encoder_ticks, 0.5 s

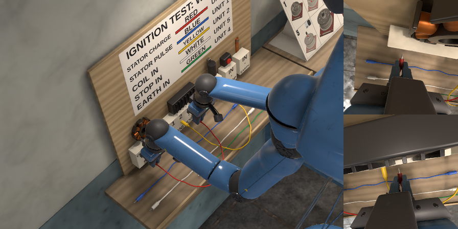R joints -28 27 74 -7 -87 28, 594 29 946, 27 0 -96, 0 -100 0, 11. L joints 6 17 89 2 -90 -6, 594 264 944, 27 0 -96, 0 -100 0, 11. Torso joints 780. Base. Camera -299 869 2397, 51 -41 -75, -73 -67 -12
1725,2354,2891,1964,1056,2367,11,2118,2238,3064,2067,1022,1977,11,780,0,0,2048

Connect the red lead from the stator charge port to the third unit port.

1730,2361,2873,1964,1075,2365,0,2116,2253,3043,2066,1028,1979,0,780,0,0,2048
